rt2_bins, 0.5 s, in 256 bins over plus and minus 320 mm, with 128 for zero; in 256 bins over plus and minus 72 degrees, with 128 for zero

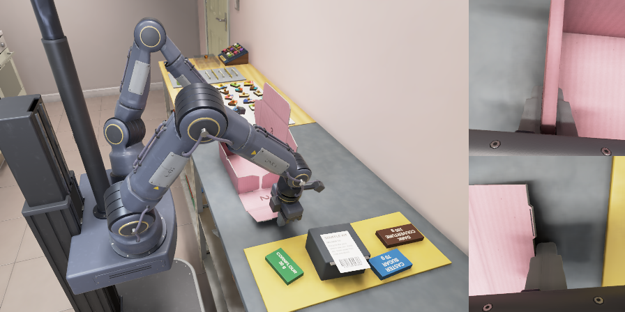R 473 -233 16, 0 16 -99, 0 -99 -16, 0. L 471 176 23, 43 -1 -90, -1 -100 0, 9. Base. Camera 135 -818 708, 25 79 -56, 95 -31 0

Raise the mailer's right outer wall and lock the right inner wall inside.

0 128 136 144 159 128 128 136 128 128 128 128 128 128 238 128 128 128
